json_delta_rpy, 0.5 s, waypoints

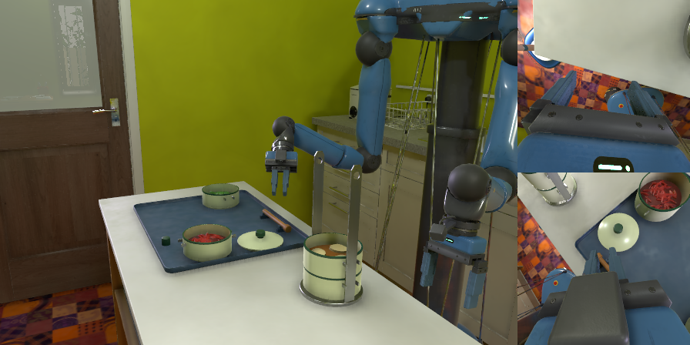R 453 -293 131, 57 39 -72, 56 -83 0, 21. L 570 245 61, 16 -1 -99, -32 -95 -4, 94. Base. Camera 1426 502 533, -72 -65 -27, -67 74 0

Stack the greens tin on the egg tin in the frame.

{"right": {"position": {"x": -64.1, "y": -187.2, "z": -26.6}, "rotation": {"roll": -0.3, "pitch": 0.1, "yaw": -6.0}}, "left": {"position": {"x": 0.0, "y": -0.1, "z": 0.0}}, "base": {"forward": 0.0, "left": -0.2, "turn_left": 0.0}}
